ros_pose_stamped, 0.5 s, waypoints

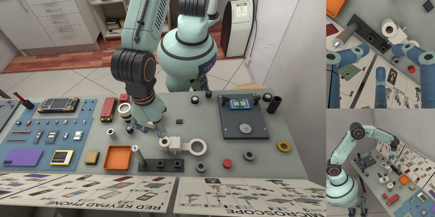R 260 -497 1019, 0 1 -100, 55 84 0, 42, tips 0 -29 147, 25 14 147, -25 15 146. Base. Camera 549 -637 1514, -52 34 -79, 67 73 -13
pose: {position: {x: 0.2600, y: -0.4966, z: 1.0186}, orientation: {x: -0.287, y: -0.958, z: -0.003, w: 0.001}}
gripper: {position: 0.0417}
thumb: {thumb_x: 0.0000, thumb_y: -0.0286, thumb_z: 0.1469}
index: {index_x: 0.0249, index_y: 0.0144, index_z: 0.1467}
middle: {middle_x: -0.0252, middle_y: 0.0147, middle_z: 0.1465}
base: {forward: 0.0000, left: 0.0000, turn_left: 0.000}

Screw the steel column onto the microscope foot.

pose: {position: {x: 0.2498, y: -0.5814, z: 1.0312}, orientation: {x: -0.269, y: -0.963, z: 0.002, w: -0.003}}
thumb: {thumb_x: 0.0000, thumb_y: -0.0287, thumb_z: 0.1468}
index: {index_x: 0.0249, index_y: 0.0145, index_z: 0.1467}
middle: {middle_x: -0.0252, middle_y: 0.0148, middle_z: 0.1464}
base: {forward: -0.0002, left: 0.0000, turn_left: 0.000}
